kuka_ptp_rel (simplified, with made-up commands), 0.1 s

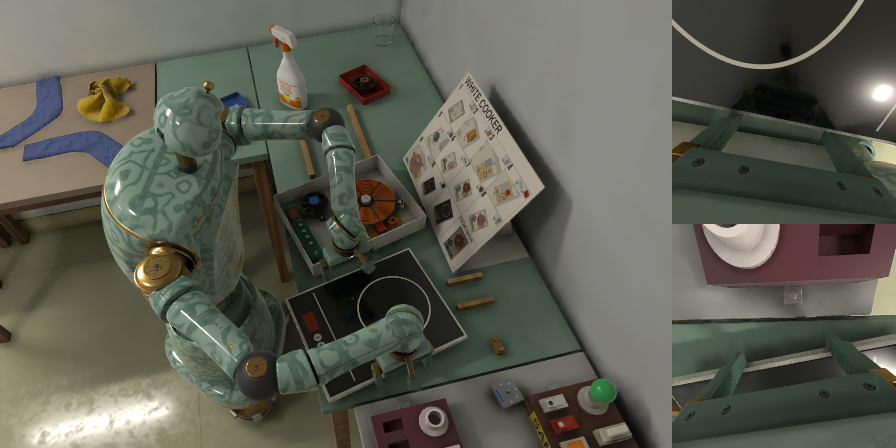R joints 103 43 -89 73 -129 108 -124, 629 -323 40, 5 -4 -100, -87 -49 -3, 110. L joints 115 -1 -105 83 -106 97 -9, 479 -56 37, -1 6 -100, -87 -49 -2, 110. Torso joints 223. Base. Camera 570 -758 1159, -10 60 -79, 99 10 -5

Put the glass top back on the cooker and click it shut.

R: PTP_REL {A1 2.32, A2 -0.14, A3 -0.54, A4 -0.17, A5 0.25, A6 2.13, A7 -1.13}
R: GRIP(110.0)
L: PTP_REL {A1 2.04, A2 0.23, A3 0.83, A4 -0.23, A5 1.15, A6 1.70, A7 -1.31}
